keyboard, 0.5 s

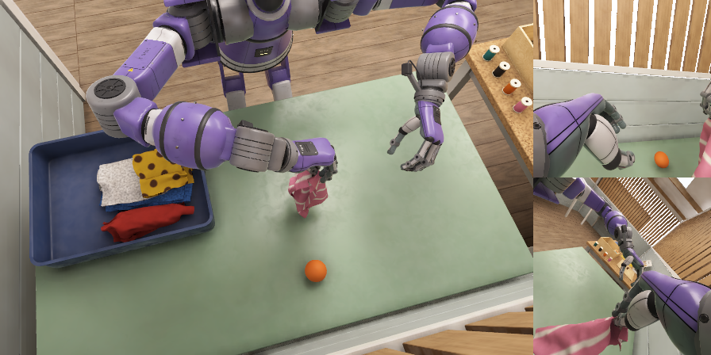R 118 722 306, 25 96 -10, 91 -20 37, 0, tips 15 40 125, 24 49 125, 4 51 125, -13 47 122. L 318 758 352, -53 69 -49, -36 34 87, 40, tips 15 -19 124, 21 -74 125, 4 -74 125, -13 -74 122. Base. Camera 1040, 1 93 37, 100 -1 0

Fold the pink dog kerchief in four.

R> a30 r45 s13 k2 e3 l6 L> a12 f40 w10 i3 j15
